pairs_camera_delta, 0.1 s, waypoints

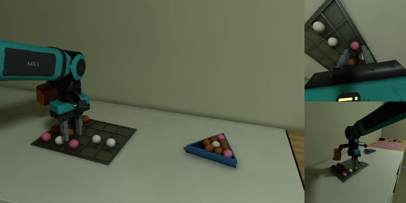R -249 100 947, -5 90 42, -64 30 -71, 39. Camera 558, 5 -91 -42

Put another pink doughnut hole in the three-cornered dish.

position x=-1 y=+17 z=+7
